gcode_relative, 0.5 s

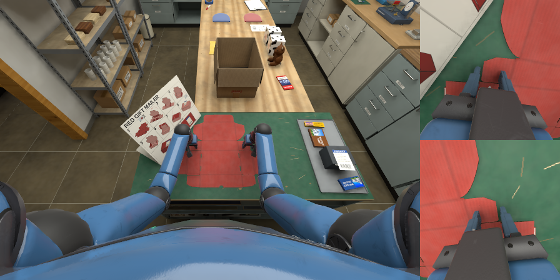R 577 -225 17, 21 9 -97, 0 -100 -9, 45. L 575 109 17, 21 -8 -97, 0 -100 8, 44. Base. Head 0 58. Camera 99 0 849, 53 0 -85, 0 -100 0

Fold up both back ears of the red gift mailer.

T1 G91 G1 X1.2 Y11.0 Z3.3 A0.0 B0.0 C0.0 S44.6
T2 G91 G1 X1.4 Y-13.9 Z3.7 A0.0 B0.0 C0.0 S43.3
